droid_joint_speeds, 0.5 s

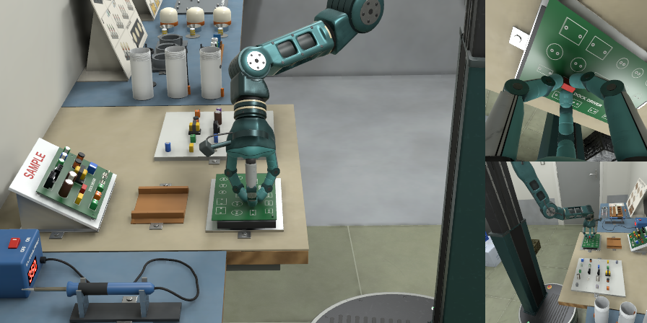R joints -43 12 69 38 -62 113, 330 321 29, -1 1 -100, 14 -99 -1, 12, tips 0 -14 152, 12 7 152, -12 7 152. Torso joints 832. Base. Camera 115 1656 749, 15 -89 -43, -99 -16 -2

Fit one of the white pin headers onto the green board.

[0.00, -0.02, 0.11, -0.04, -0.07, 0.06, 0.88, 0.000, -0.006, 0.002, 0.005, 0.002, 0.000, -0.002, 0.001, 0.000, 0.000, 0.000, 0.000, 0.000]
